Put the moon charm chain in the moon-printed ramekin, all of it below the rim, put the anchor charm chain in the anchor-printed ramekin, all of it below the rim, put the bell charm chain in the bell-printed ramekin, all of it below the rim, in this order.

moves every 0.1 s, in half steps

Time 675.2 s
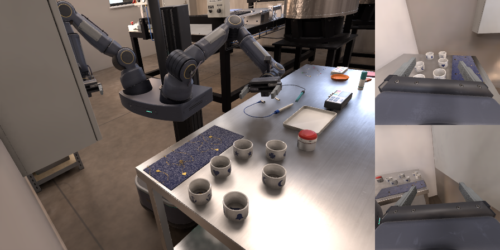C529 R383586487541507409409498459110e351507562 L554592456446507416417516554110e550544560

L500500500500500500460
L497500497502498499460
L491502490504496501460
R498500501 L483504478511490503460
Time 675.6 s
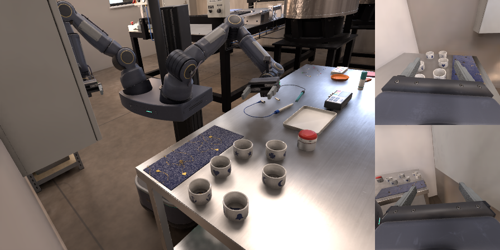C529 R383586487541507409409498459110e351507562 L554592455447508415417515553088e550544560

L473508464518482505460
L466510451522476506460
L460514447524474506460
L460514445527472507470
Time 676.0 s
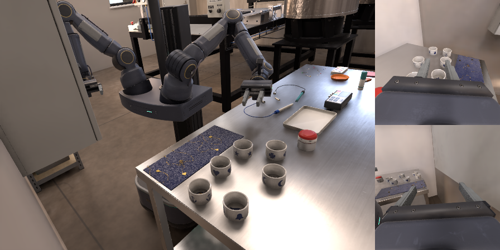C529 R383586487541507409409498459110e351507562 L547594446460519410409504542039e549537558

L458516445527472507500
L458516445527472507500
L458516445529472507500
L458514445529470507500
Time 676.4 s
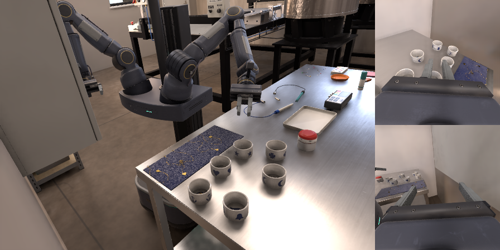C529 R383586487541507409409498459110e351507562 L538598433478537410402492520023e550534553

L456514446527470507500
L457516450527472507500
L457516450529472507500e559572428
L459516449529472507500
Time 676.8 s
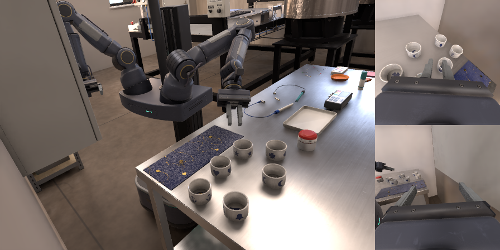C529 R383586487541507409409498459110e351507562 L530601424491551415401486501023e560547544

L461516449527470507500
L459516449527470507500
L459514449527470507500
L457514450528470505500
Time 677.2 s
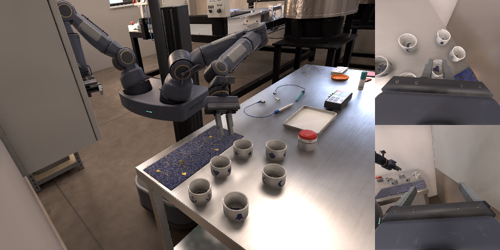C529 R383586487541507409409498459110e351507563 L520605412506568427405482475023e567549516

L458514453528472505500
L456512454526472505500e470476363
L456512454527472507500e462488369
L456512452527470507500e455494375
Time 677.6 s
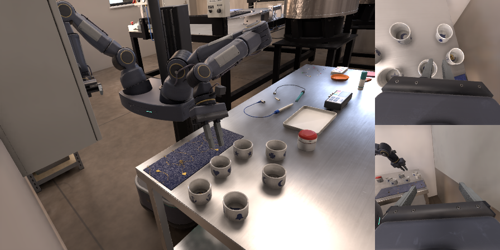C529 R383586487541507409409498459110e351507562 L513607403515580442412485456023e561544488

L456512452527470507500e447500384
L454510455526472505500e444508393
L454510455526472505500
L455512456527474507500
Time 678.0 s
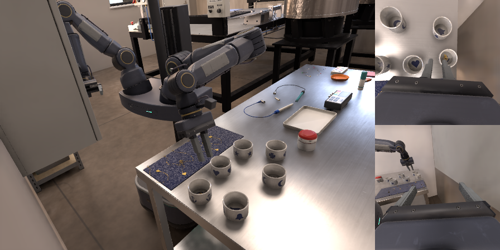C529 R383586487541507409409498459110e351507562 L503610393522590462424492436023e550545465

L458516460525476510500
L466520466526478512500
L472528473525482516500
L483532484522490519500
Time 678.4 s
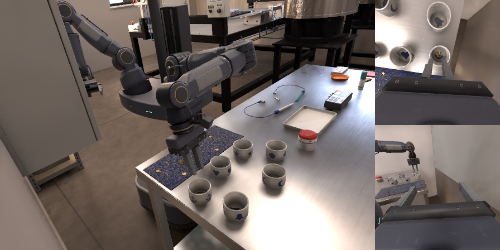C529 R383586487541507409409498459110e351507562 L495616385516598486436499423023e540552451

L494534493517496518500
L499526498512498515500
L502516499507500511500
L502508501504500505500
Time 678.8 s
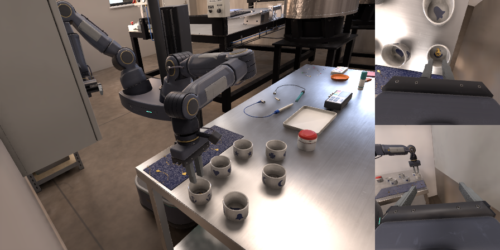C529 R383586487541507409409498459110e351507562 L495621384507600494436500423023e539558449

hold
L499498502
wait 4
L501496504
hold
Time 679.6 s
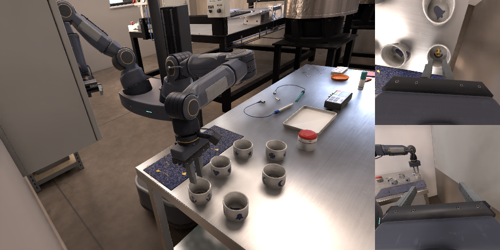C529 R383586487541507409409498459110e351507562 L495621384507600494437500423023e539559449

hold
hold
L502504499501500502500
L503512495502500501500
L504526493503500503500
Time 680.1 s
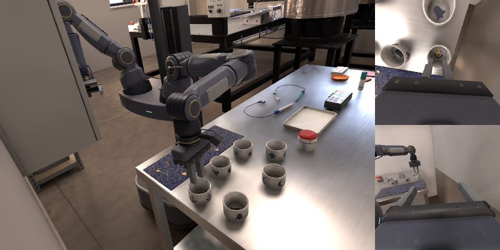C529 R383586487541507409409498459110e351507562 L496622384506600495437500423023e539559449

L504536493
L505542495501500502500
L503540497
L502532499
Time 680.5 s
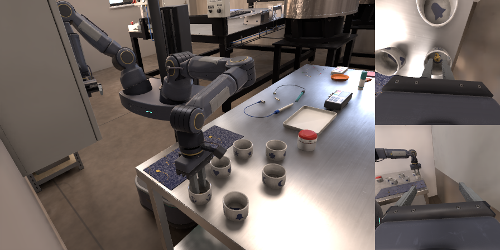C529 R383586487541507409409498459110e351507562 L496629382505600496437500423023e539565448

L501520502
hold
hold
hold
L501500502
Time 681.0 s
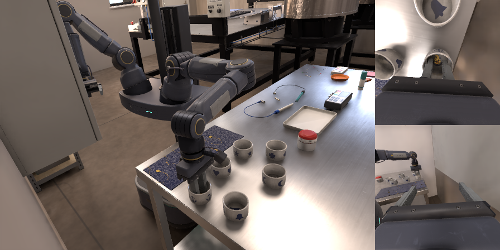C529 R383586487541507409409498459110e351507562 L497633382505600496437500423023e539566448

L501504502
L501506502
L502508499
L500508500
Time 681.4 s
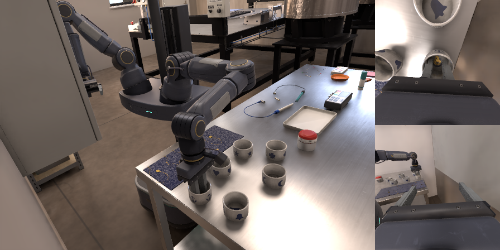C529 R383586487541507409409498459110e351507562 L497635382505600496437500423023e539567448

L501508502
L499508502
L501508502
L501508502
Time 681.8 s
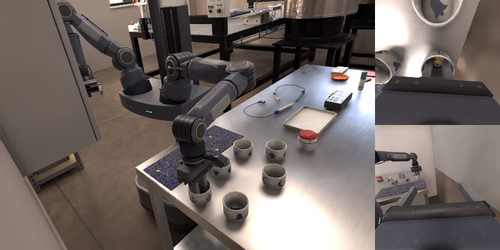C529 R383586487541507409409498459110e351507562 L497636382505600496437500423023e539568448

L501498502
hold
hold
hold
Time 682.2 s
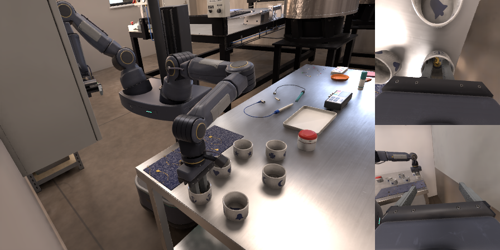C529 R383586487541507409409498459110e351507562 L497636382505600496436500423023e539568448

hold
hold
hold
L499500502500500500484
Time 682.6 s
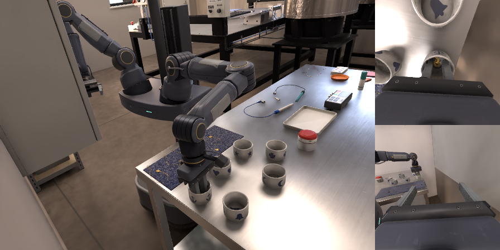C529 R383586487541507409409498459110e351507562 L497636382505600496437500423023e539568448

hold
hold
hold
hold
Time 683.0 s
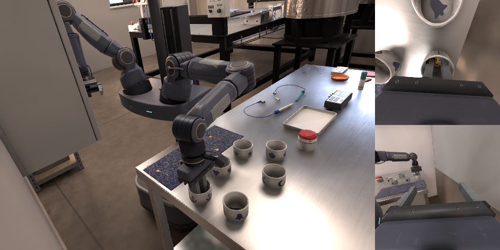C529 R383586487541507409409498459110e351507562 L497636382505600496437500423018e539568448

hold
hold
hold
L501494502
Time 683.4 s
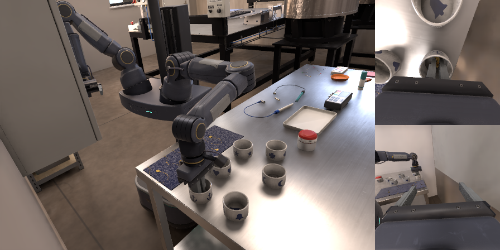C529 R383586487541507409409498459110e351507562 L497636382505600496437500423008e539568448

L501492502
L501492502
L501492502
L501486502
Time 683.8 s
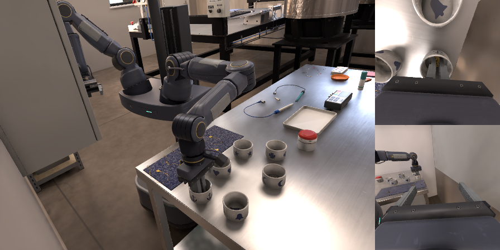C529 R383586487541507409409498459110e351507562 L497635382505600496436500423008e539567448

L499478502
L499458502
L499438502
L501422502
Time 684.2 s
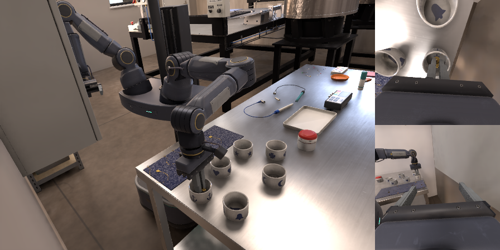C529 R383586487541507409409498459110e351507562 L497628382505600496437500423008e539563448

L499420502
L499424502
L499434502
L501456502
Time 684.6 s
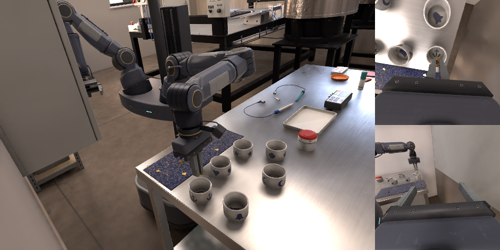C529 R383586487541507409409498459110e351507562 L497613382505600496437500423008e538556449

L501472502
hold
hold
hold
hold
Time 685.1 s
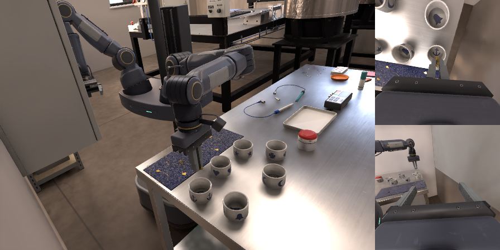C529 R383586487541507409409498459110e351507562 L497610382505600496436500423008e538554449

hold
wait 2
L509496504
L522496506498500499500
L544496511496500495500
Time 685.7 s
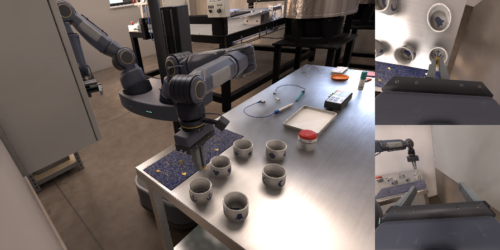C529 R383586487541507409409498459110e351507562 L500609383506600495437500423008e539554450

L562496514493498491500
L586496518491498490500
L601496520491498490500
L610498522490498488500
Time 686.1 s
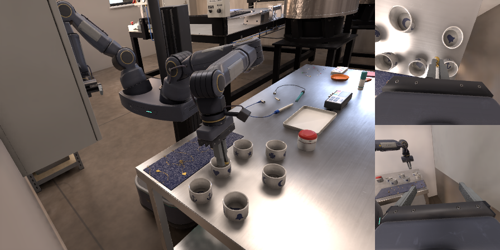C529 R383586487541507409409498459110e351507562 L518609386513599490438500422008e547552459

L610500522490498486500
L610502522490498486500
L605504519490498488500
L597506519491498490500
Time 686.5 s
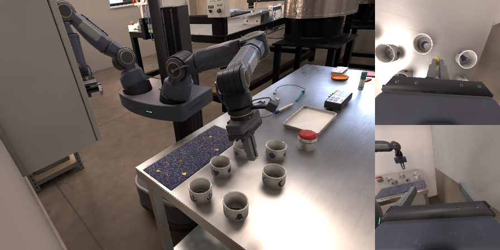C529 R383586487541507409409498459110e351507562 L540610389522596484439500421008e555549470

L586506518493498489500
L568504514493498491500
L553504512494500493500
L536502509
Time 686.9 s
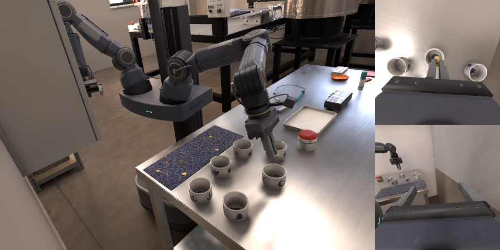C529 R383586487541507409409498459110e351507562 L553612392527594480439500421008e559549478

L522500506499500496500
L509498504499498498500
hold
hold
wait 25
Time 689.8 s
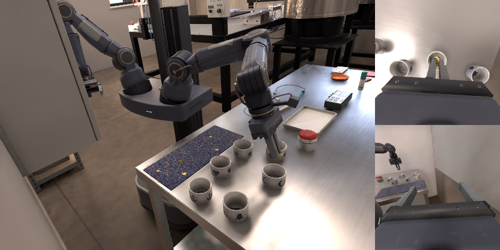C529 R383586487541507409409498459110e351507562 L555612392528594480440500420008e560549479

L501506502
L501516502
L500536500
L501550498
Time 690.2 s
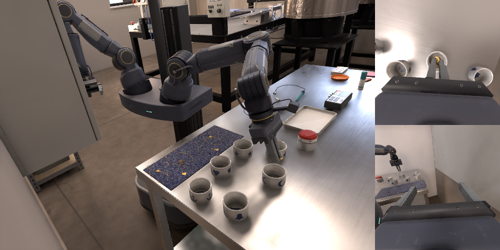C529 R383586487541507409409498459110e351507562 L555617392528594480440500420008e560551479

L501560498
L504560499
L502556501
L502546501
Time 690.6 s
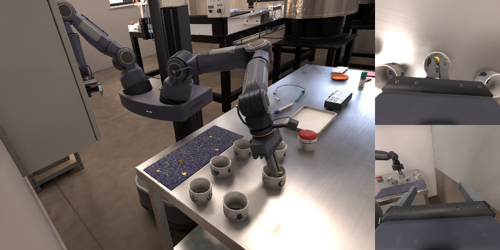C529 R383586487541507409409498459110e351507562 L556629391527594480440500420008e561558477

L502530501
L501518502498500501509
L501508502
L501502502
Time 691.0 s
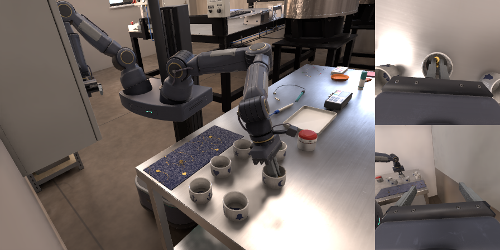C529 R383586487541507409409498459110e351507562 L556633391527594479440500420008e561561477

hold
hold
hold
hold
hold
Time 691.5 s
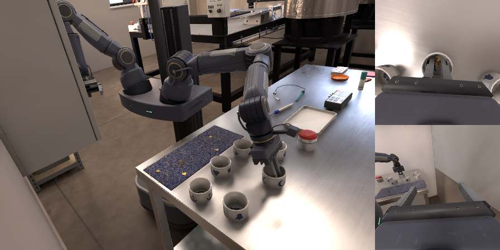C529 R383586487541507409409498459110e351507562 L556633391527594479440500420017e561562477

hold
hold
hold
hold
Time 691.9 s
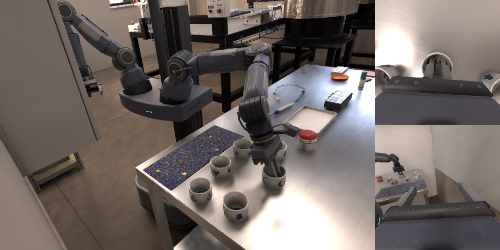C529 R383586487541507409409498459110e351507562 L556633391527594479440500420017e561562477

hold
hold
hold
hold
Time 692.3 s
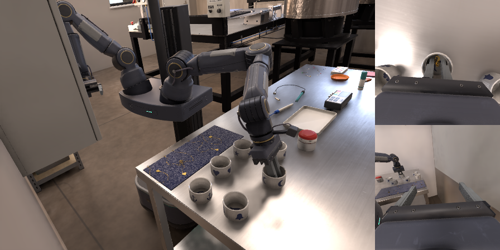C529 R383586487541507409409498459110e351507562 L556633391527594479440500420017e561562477

hold
hold
hold
hold
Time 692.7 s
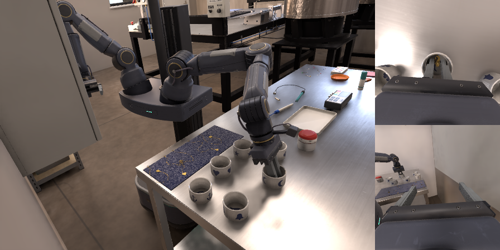C529 R383586487541507409409498459110e351507562 L556633391527594479440500420017e561562477

hold
hold
hold
hold
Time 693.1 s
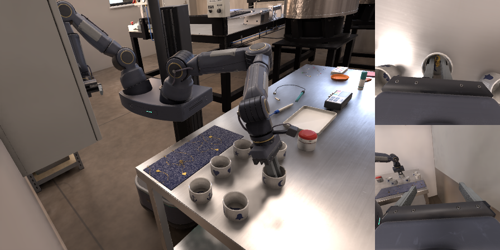C529 R383586487541507409409498459110e351507562 L556633391527594479440500420017e561562477

hold
hold
hold
hold
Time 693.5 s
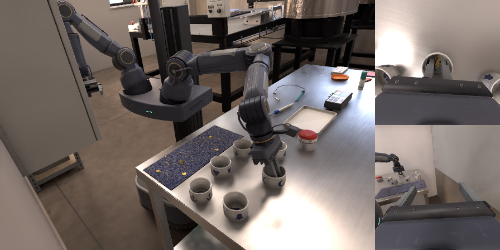C529 R383586487541507409409498459110e351507562 L556633391527594479440500420017e561562477

hold
hold
hold
hold
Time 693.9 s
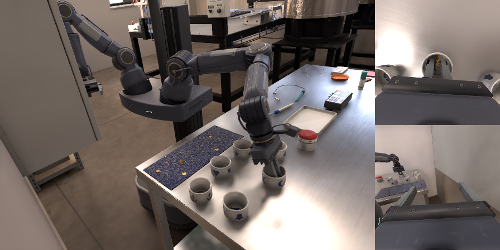C529 R383586487541507409409498459110e351507562 L556633391527594479440500420017e561562477

hold
hold
hold
hold
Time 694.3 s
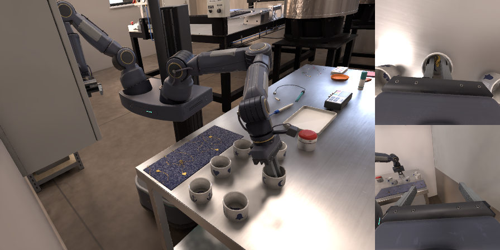C529 R383586487541507409409498459110e351507562 L556633391527594479440500420017e561562477

hold
hold
hold
hold
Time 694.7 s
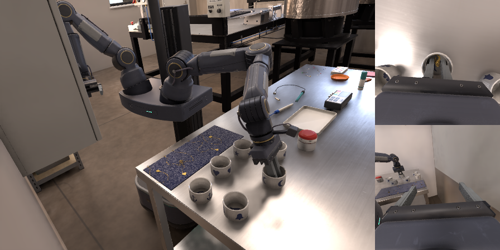C529 R383586487541507409409498459110e351507562 L556633391527594479440500420017e561562477

hold
hold
hold
hold
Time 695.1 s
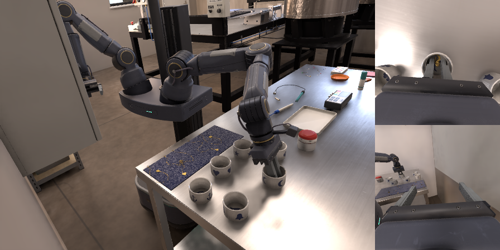C529 R383586487541507409409498459110e351507562 L556633391527594479440500420017e561562477

hold
hold
hold
hold
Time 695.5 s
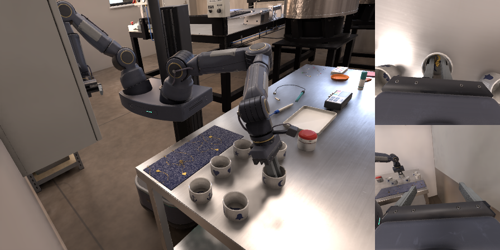C529 R383586487541507409409498459110e351507562 L556633391527594479440500420017e561562477

hold
hold
hold
hold
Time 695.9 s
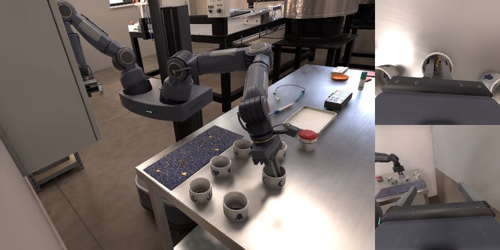C529 R383586487541507409409498459110e351507562 L556633391527594479440500420017e561562477

L497486503
L495472505
L492446508e497464505
L483428513500500500526e497452511
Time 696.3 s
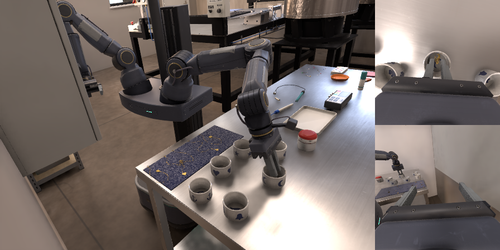C529 R383586487541507409409498459110e351507562 L555626392527594479440500420017e561558478

L459426526502502501500e495448514
L434440539
L414464549503500503500
L407484553503500503500
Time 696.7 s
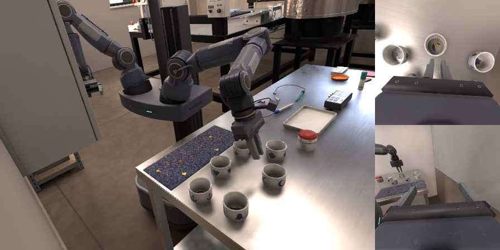C529 R383586487541507409409498459110e351507562 L541616400526595480439500421017e560548481

L401496554503500503500
L401502554503502503500
L403504554504502505500
L401504554
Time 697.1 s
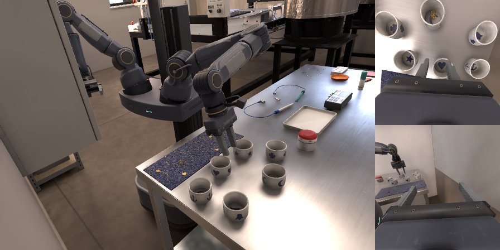C529 R383586487541507409409498459110e351507562 L521616410524595482438500421043e558545479

L401502554503500503500
L401502554504500505500e480500464
L401506554504502507500e478508458
L406514551507502509500e477514454
